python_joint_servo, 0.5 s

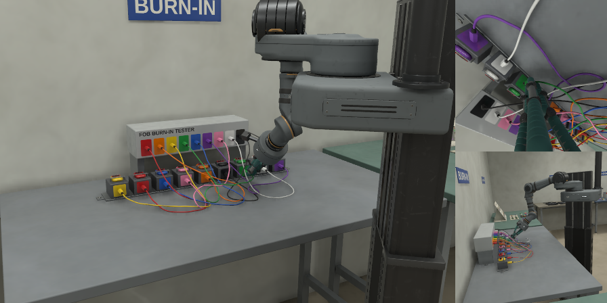R joints 24 68 95 94 -21 -62 99, 325 -511 43, 46 -56 -69, -44 54 -72, 9. Torso joints 944. Base. Camera 113 973 526, 19 -95 -26, -98 -20 0
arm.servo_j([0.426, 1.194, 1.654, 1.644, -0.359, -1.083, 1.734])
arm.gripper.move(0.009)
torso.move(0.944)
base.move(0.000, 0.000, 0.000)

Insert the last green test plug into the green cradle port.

arm.servo_j([0.440, 1.141, 1.665, 1.577, -0.366, -1.044, 1.756])
arm.gripper.move(0.000)
